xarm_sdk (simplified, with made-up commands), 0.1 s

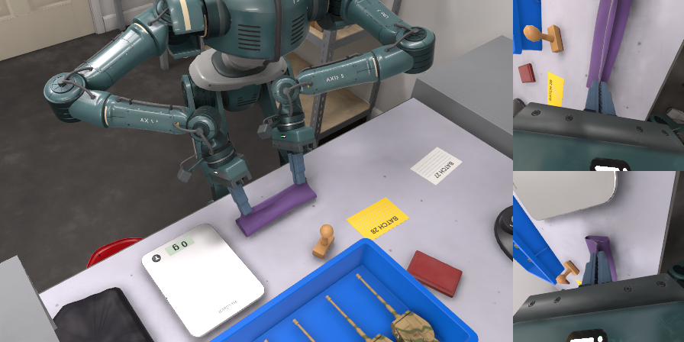R 467 -200 44, 47 25 -85, -83 -19 -52, 2. L 424 -48 43, 54 0 -84, -82 -19 -53, 3. Base. Camera 1103 -455 846, -65 28 -71, 37 93 3
right.set_servo_cartesian([466.5, -200.2, 43.9, -148.5, 7.0, -73.2])
right.set_gripper_position(17)
left.set_servo_cartesian([424.2, -47.8, 43.1, -147.5, -6.3, -80.8])
left.set_gripper_position(20)
base.move(0.0, 0.0, 0.0)

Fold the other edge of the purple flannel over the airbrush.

right.set_servo_cartesian([462.2, -201.9, 29.5, -145.4, 6.9, -72.3])
right.set_gripper_position(28)
left.set_servo_cartesian([419.8, -48.5, 29.8, -145.0, -5.9, -81.0])
left.set_gripper_position(28)
base.move(-0.1, 0.0, 0.0)
